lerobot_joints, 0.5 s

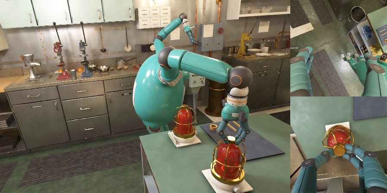R joints 55 129 -77 72 -51 80 129, 181 -740 205, 0 1 -100, 99 12 0, 21, tips 0 -19 145, 12 22 146, -12 15 146. L joints 80 121 -30 97 -47 102 -84, 310 423 438, 34 -28 -90, -29 -94 18, 126, tips 0 75 145, 12 -74 147, -12 -74 147. Torso joints 477. Base. Camera -107 -1308 617, -2 93 -37, 100 0 -6
{"right_j1.pos": 55.1, "right_j2.pos": 128.9, "right_j3.pos": -77.4, "right_j4.pos": 71.8, "right_j5.pos": -51.4, "right_j6.pos": 79.7, "right_j7.pos": 129.0, "right_grip.pos": 16, "right_thumb_x.pos": 0.0, "right_thumb_y.pos": -19.0, "right_thumb_z.pos": 144.9, "right_index_x.pos": 11.5, "right_index_y.pos": 22.5, "right_index_z.pos": 146.2, "right_middle_x.pos": -11.5, "right_middle_y.pos": 15.1, "right_middle_z.pos": 146.3, "left_j1.pos": 79.5, "left_j2.pos": 120.5, "left_j3.pos": -30.4, "left_j4.pos": 97.4, "left_j5.pos": -47.0, "left_j6.pos": 101.7, "left_j7.pos": -84.1, "left_grip.pos": 100, "left_thumb_x.pos": 0.0, "left_thumb_y.pos": 75.1, "left_thumb_z.pos": 145.4, "left_index_x.pos": 11.5, "left_index_y.pos": -74.1, "left_index_z.pos": 146.5, "left_middle_x.pos": -11.5, "left_middle_y.pos": -74.1, "left_middle_z.pos": 146.5, "t1.pos": 476.8, "forward.pos": 0.0, "left.pos": 0.0, "turn_left.pos": 0.0}

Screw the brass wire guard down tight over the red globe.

{"right_j1.pos": 49.7, "right_j2.pos": 129.5, "right_j3.pos": -75.5, "right_j4.pos": 71.7, "right_j5.pos": -47.9, "right_j6.pos": 78.5, "right_j7.pos": 155.6, "right_grip.pos": 5, "right_thumb_x.pos": 0.0, "right_thumb_y.pos": 2.7, "right_thumb_z.pos": 135.0, "right_index_x.pos": 11.5, "right_index_y.pos": 5.6, "right_index_z.pos": 140.2, "right_middle_x.pos": -11.5, "right_middle_y.pos": -1.8, "right_middle_z.pos": 139.4, "left_j1.pos": 79.5, "left_j2.pos": 120.5, "left_j3.pos": -30.4, "left_j4.pos": 97.4, "left_j5.pos": -47.1, "left_j6.pos": 101.7, "left_j7.pos": -84.1, "left_grip.pos": 100, "left_thumb_x.pos": 0.0, "left_thumb_y.pos": 75.2, "left_thumb_z.pos": 145.4, "left_index_x.pos": 11.5, "left_index_y.pos": -74.1, "left_index_z.pos": 146.5, "left_middle_x.pos": -11.5, "left_middle_y.pos": -74.1, "left_middle_z.pos": 146.5, "t1.pos": 476.8, "forward.pos": -0.1, "left.pos": 0.0, "turn_left.pos": 0.0}
